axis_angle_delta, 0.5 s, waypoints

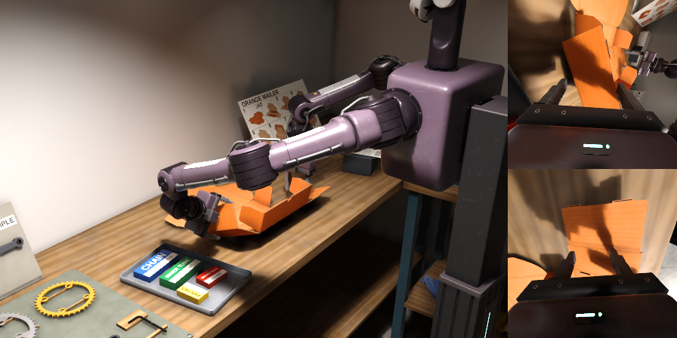R 533 -48 914, 0 0 -100, -99 -12 0, 65. L 499 322 955, 7 -82 -57, 5 -57 82, 95. Base. Camera -602 1311 1770, 64 -65 -41, -71 -70 1

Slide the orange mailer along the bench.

right position: 0.0 0.0 -1.3; rotation: 0.19 -0.53 -0.83 0.4; gripper: 6.5
left position: -0.1 0.2 0.9; gripper: 8.5
base: 0.0 0.0 0.0
